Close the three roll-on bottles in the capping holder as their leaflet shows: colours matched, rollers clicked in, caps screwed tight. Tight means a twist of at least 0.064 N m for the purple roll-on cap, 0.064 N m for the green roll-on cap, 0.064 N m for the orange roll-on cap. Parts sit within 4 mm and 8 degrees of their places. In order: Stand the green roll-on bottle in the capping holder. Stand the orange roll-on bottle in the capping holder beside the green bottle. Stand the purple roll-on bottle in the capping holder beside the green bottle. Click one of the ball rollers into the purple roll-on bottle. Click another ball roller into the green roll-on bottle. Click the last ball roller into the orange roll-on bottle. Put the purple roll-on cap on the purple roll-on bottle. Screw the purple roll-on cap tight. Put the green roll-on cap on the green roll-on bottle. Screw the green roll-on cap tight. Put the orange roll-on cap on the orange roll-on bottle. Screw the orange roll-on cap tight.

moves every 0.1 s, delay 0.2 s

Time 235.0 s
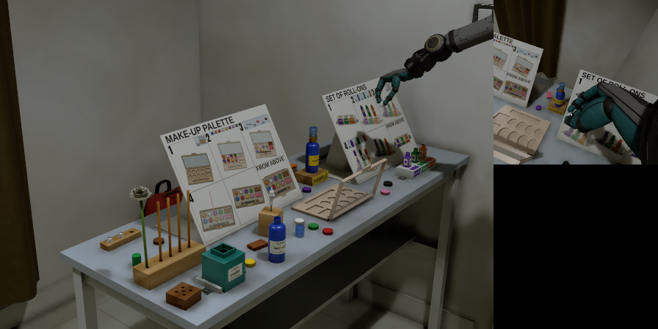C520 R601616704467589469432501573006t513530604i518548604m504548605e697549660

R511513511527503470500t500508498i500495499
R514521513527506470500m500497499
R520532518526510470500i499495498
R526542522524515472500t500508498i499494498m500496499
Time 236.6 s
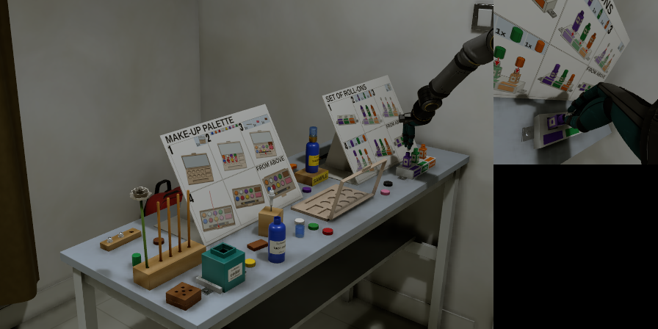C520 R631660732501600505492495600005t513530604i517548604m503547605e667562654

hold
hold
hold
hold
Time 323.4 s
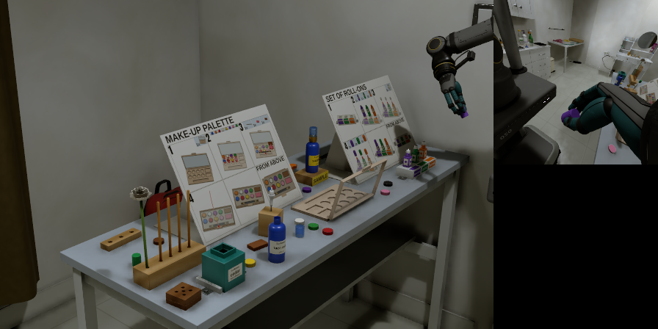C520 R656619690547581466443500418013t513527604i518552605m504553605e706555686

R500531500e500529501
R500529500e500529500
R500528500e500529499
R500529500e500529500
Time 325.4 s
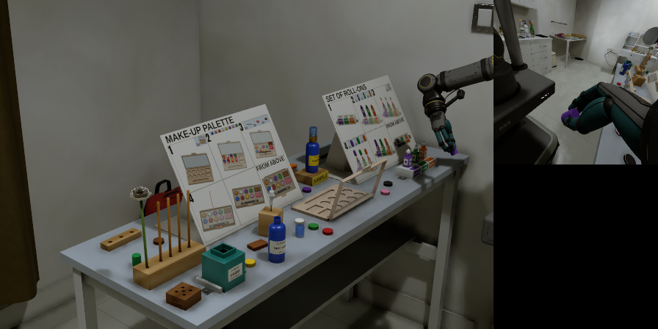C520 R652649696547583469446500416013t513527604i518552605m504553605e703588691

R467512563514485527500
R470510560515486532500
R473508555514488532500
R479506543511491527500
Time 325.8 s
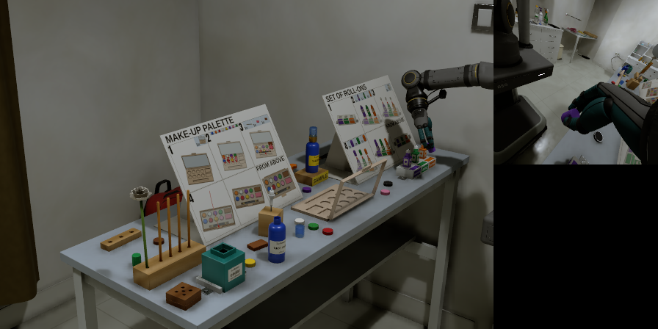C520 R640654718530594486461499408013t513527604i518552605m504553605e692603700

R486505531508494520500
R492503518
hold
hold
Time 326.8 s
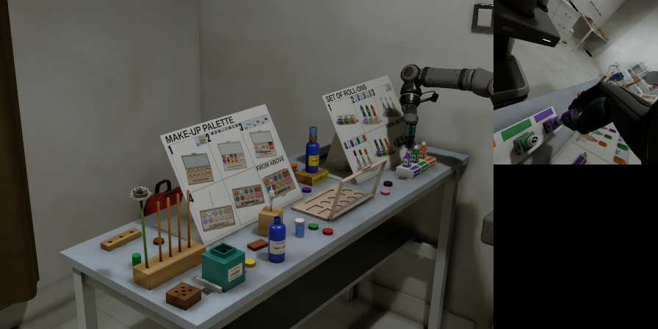C520 R632656733501600500471500404013t513527604i518552605m504553605e690609703

R502505502t503517494m500492497
R502510502499500501500
R501513502
R501515501
R500514500
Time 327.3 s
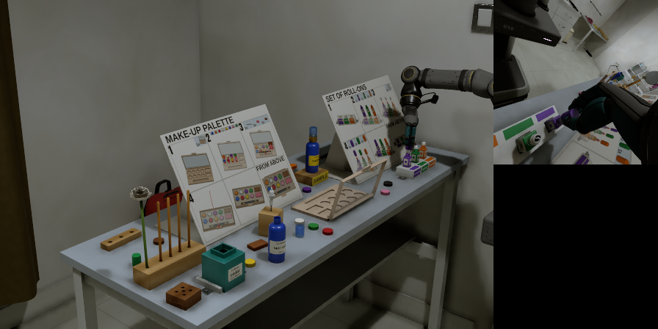C520 R632659733500600500471500404013t515527604i518552605m503552605e691610703

R500510500
hold
hold
Rt500518494m501494497
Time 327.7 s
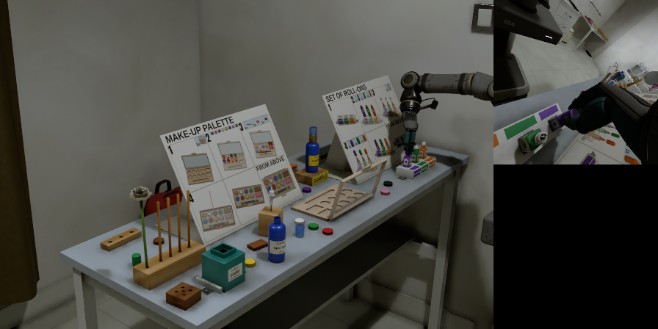C520 R632662733500600499471499404013t515527604i518552605m503552604e691611704

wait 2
R501501500500508500500
R501501500500518500500
R501501500500532500500
R500501499500544500500
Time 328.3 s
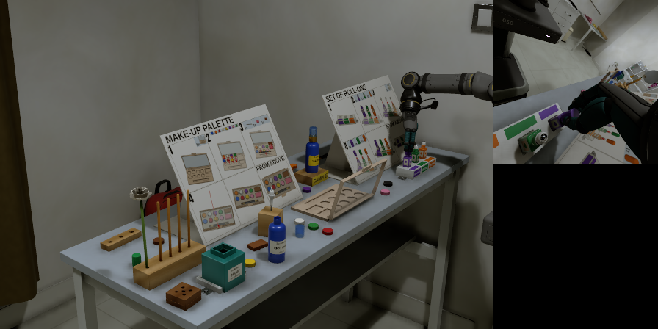C520 R632663733500600500468499405013t514527604i518552605m504553604e691611704

R499500498500557500500
R499501498500568500500
R500501498499574500500
R500501499499578500500
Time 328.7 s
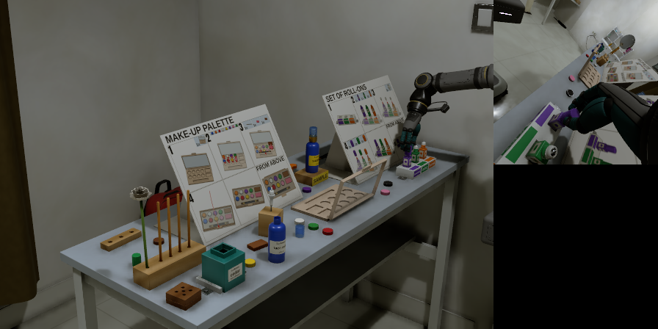C520 R632662733500600500422500438013t514527604i518552605m504553604e705597699

R500502499499579500500
R500502500500577500500
R500502500501567500500
R500501501501556501500
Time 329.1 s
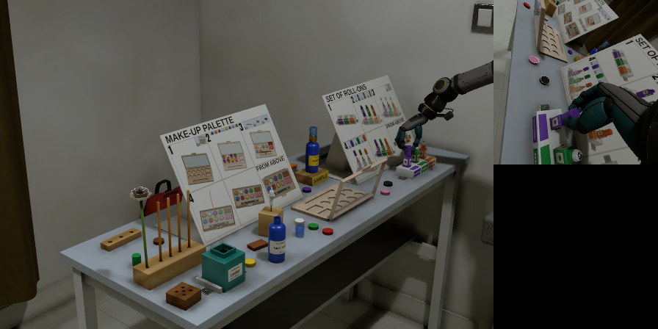C520 R631663732501600499400501507013t513527604i518551605m504553604e709585687

R500501501501547501500
R500501500501542501500
R499501500500541501500
R499501500500541501500
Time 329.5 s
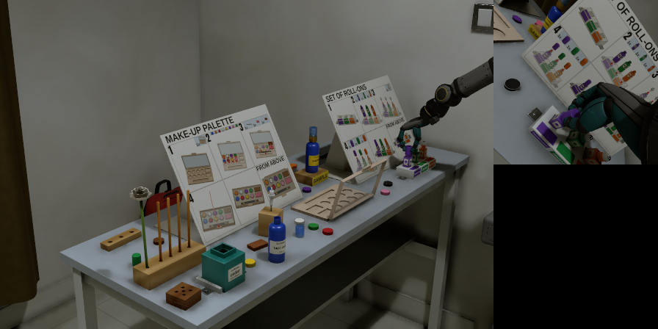C520 R631663733500600500426501568013t513527604i518551605m504553604e698575668

R499501501500541500500
R499501502501546500500
R499501502501556499500
R499501503502567499500
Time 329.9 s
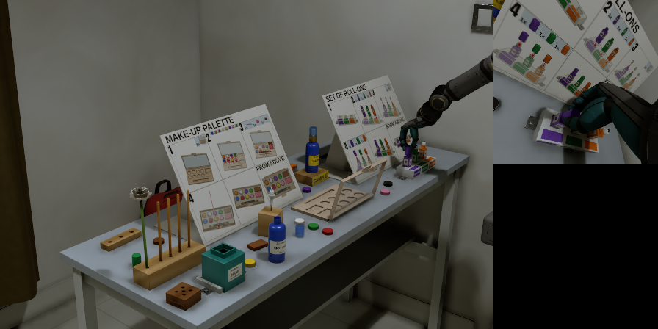C520 R631663732499600499463501593013t513527604i518551605m504553604e689575661

R499501503502574499500
R500501503502578499500
R500501502501578499500
R500501501500576499500
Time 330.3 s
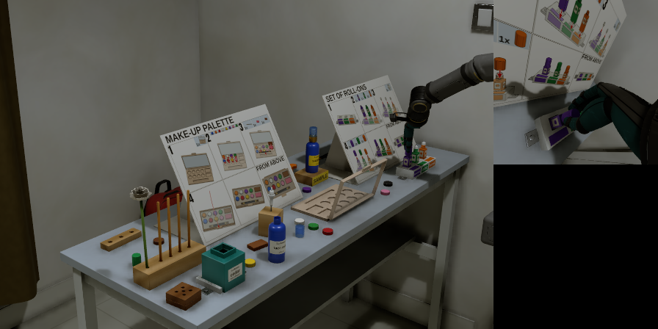C520 R631663734499600500536500593013t513527604i518551605m504553604e675582658

R500502500500569499500
R500502500500559499500
R501501499500547499500
R501501500499534500500
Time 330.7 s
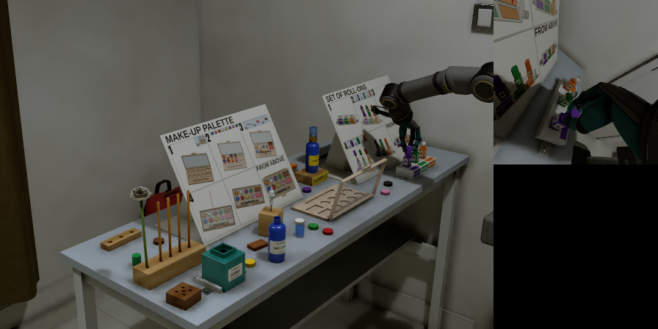C520 R631663734500600501588500548013t513527604i518551605m504553604e663593664

R501501500499520500500
R501501500499510500500
hold
hold
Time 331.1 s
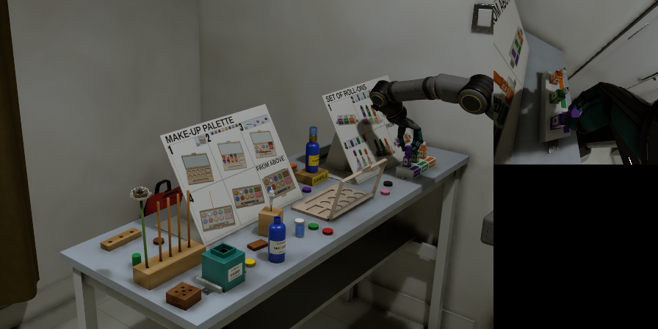C520 R631663734500600501599500514013t513527604i518551605m504553604e659603671

R500501500
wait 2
Rt502515495i499491497m500494498
R501501499t501506498i499496499m500497499
R501501498t500499500i500501500m500501500
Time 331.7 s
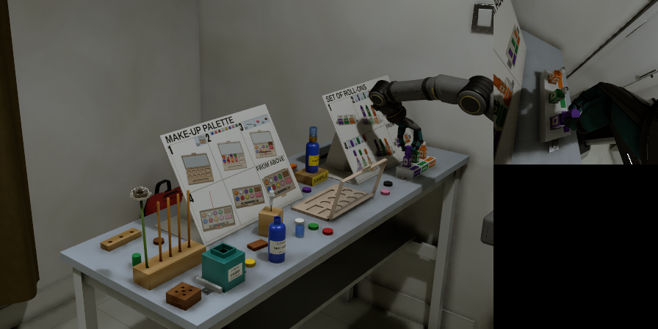C520 R631663734500600500599500512013t513527604i518551605m504553604e659604672

R502500497499499500500t500499500
R501500498499492500500t500499500i500502500m500502500
R501500499499482500500t500498500i500502500m500503500
R500500500500468501500t500495500i500505500m500505500
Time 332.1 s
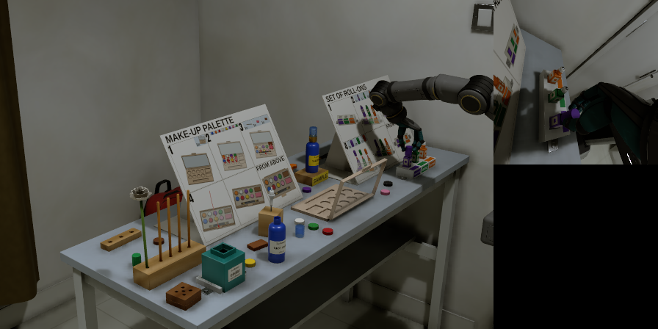C520 R631663733500600500599500513017t513525605i518553605m504555604e659603671

R501500500500456501500t500494500i500506500m500505500e518463475
R501499500500443500500m500503501
R501499500500433500500i500502500m500501501
R500499499500426500500
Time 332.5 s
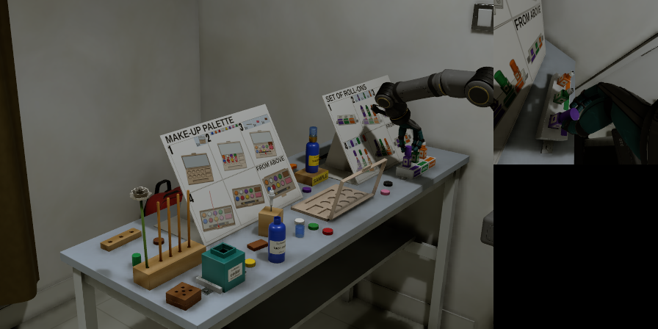C520 R631663734500600500589500545027t513520605i518558605m504560604e661597667

R500500499500423500500
R500500498500422500500
R500500499500424501500
R500500499500433501500
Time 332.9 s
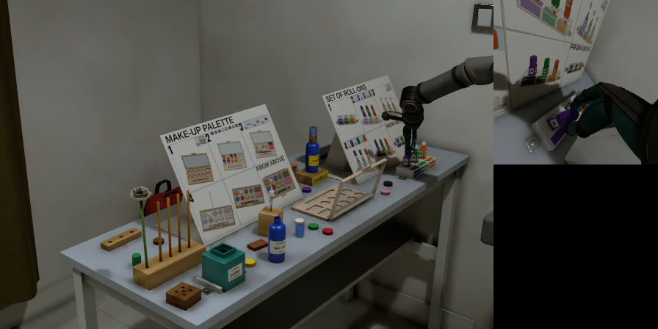C520 R631663733501600499520501598029t513518604i518560605m504560605e678580658

R500499500500443501500
R501499501501451501500
R501498502501455501500
R501498503500457501500
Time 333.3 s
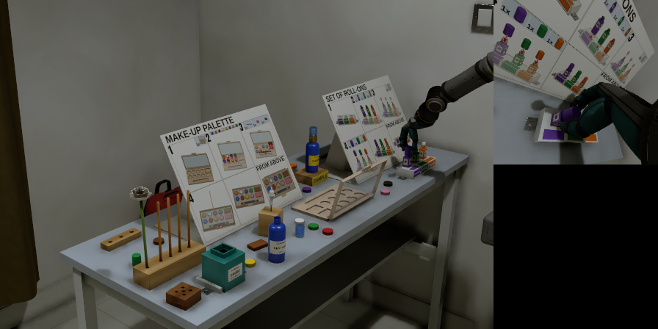C520 R631664732502600499453502588029t513518604i518560605m504560605e690575662

R500498503500457501500
R499498503499456502500
R499498502499447502500
R499496502498437502500e534528556
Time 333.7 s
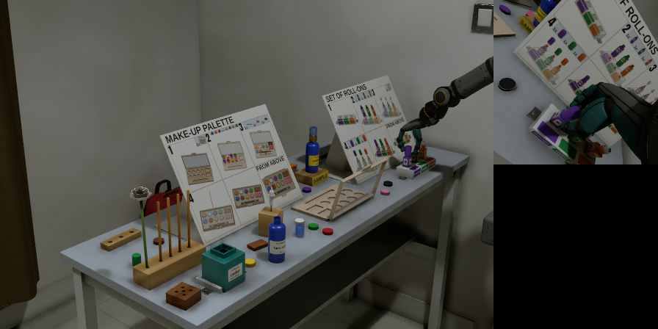C520 R632664733503600501418502557029t513518604i518560605m504560605e699576671

R499496502498428503500
R499496503498424503500
R501497503498423502500
R501498503499424501500
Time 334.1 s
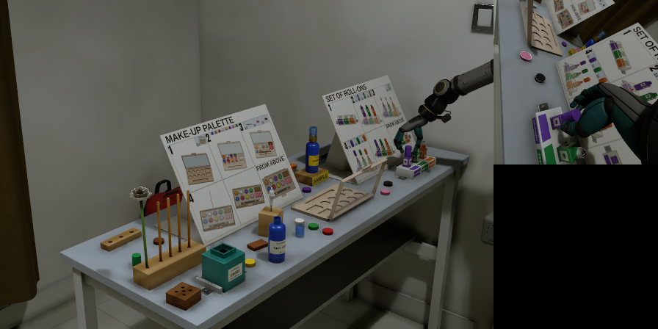C520 R631663733502600501401502488029t513518604i518560605m504560605e708586688

R502500502499429501500
R502501502498437500500
R502501501498449500500
R502500500498461499500t500503500i500498500m500497500
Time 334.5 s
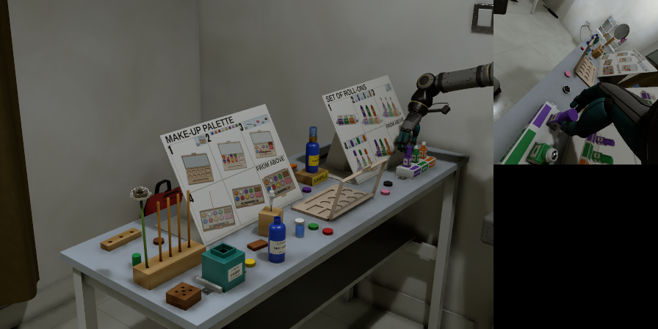C520 R631663733499600502439501420029t513518604i518560605m504560605e700602702

R502500500499475499500t500506500i500496500m500495500
Ri500496500m500495500
Rt499505500i500496500m500495500
Rt499504500i500496500m500495500
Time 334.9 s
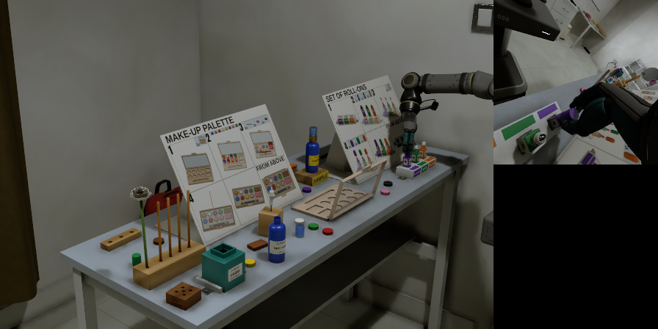C520 R631663733499600500469500405022t513522605i518557605m504557605e692610703

Rt500504500i500496500m500495500
Rt500499500i500495500m500499500
Rt501507498i499497499m500498499
Rt501515495i499494497m500496497
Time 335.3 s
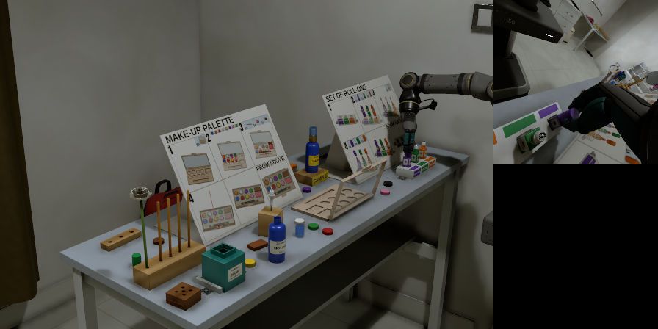C520 R631663733500600500472500404016t513524605i518553605m504552606e690611704

Rt502521492i499490496m500494497
R500500500500501500500t502519493
R500499500500508500500
R500499500500517500500t501517494i499488496m500493497
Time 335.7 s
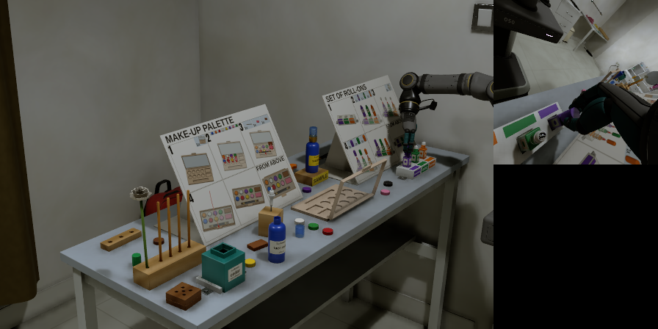C520 R631663733500600500471500404013t513527604i518553605m503552605e690611704

R500499500500530500500
R501499500500542500500
R501500500500556500500
R501500500500566500500
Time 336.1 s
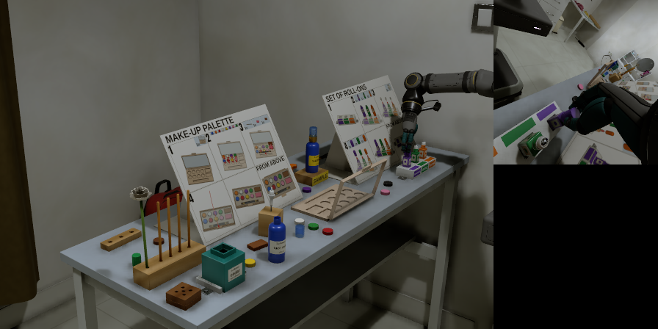C520 R631663733500600500453500412013t513527604i517553605m503552605e694608703

R501500500500573500500
R501500500500577501500
R501500500500578501500
R502501501500577500500
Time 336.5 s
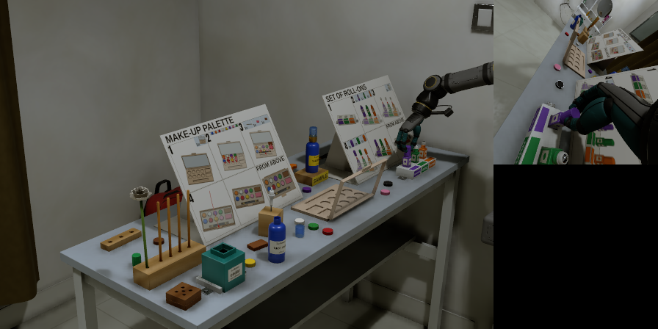C520 R631663733501600500407501463013t512527604i517553605m503552605e706593696

R502501501501568500500
R501500501501558500500
R501500501501549501500
R500500501501544501500
